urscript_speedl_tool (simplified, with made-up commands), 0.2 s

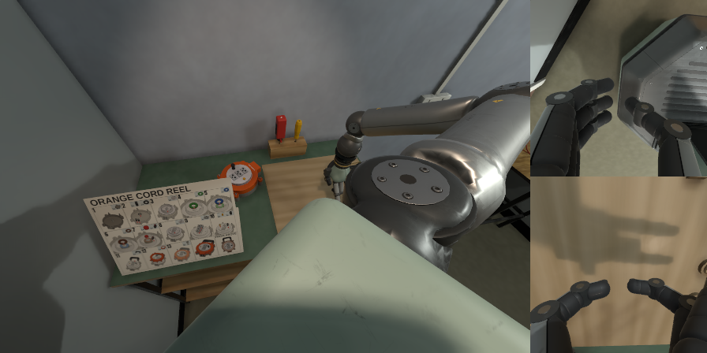R 277 667 464, 0 100 -4, 28 -3 -96, 18, tips 0 -19 129, 23 103 129, 0 17 131, -23 100 131. L -248 1103 -231, 0 100 1, 69 -1 72, 13, tips 0 17 145, 23 -15 147, 0 -15 147, -23 -15 147. Base. Head -46 52. Camera 1539, 0 79 62, 100 0 0

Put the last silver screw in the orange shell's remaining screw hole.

right: speedl(in_tool([0.203, 0.115, 0.014, -0.01, 0.00, -0.28]), a=5)
right: rq_move(218)
right: set_thumb([0.000, 0.000, 0.000])
right: set_index([0.000, 0.000, 0.000])
right: set_middle([0.000, 0.000, 0.000])
right: set_ring([0.000, 0.000, 0.000])
left: speedl(in_tool([0.000, 0.000, 0.000, 0.00, 0.00, 0.00]), a=5)
left: rq_move(227)
left: set_thumb([0.000, 0.000, 0.000])
left: set_index([0.000, 0.000, 0.000])
left: set_middle([0.000, 0.000, 0.000])
left: set_ring([0.000, 0.000, 0.000])
set_base([0.000, 0.000, 0.00])
set_head([0.00, 0.00])
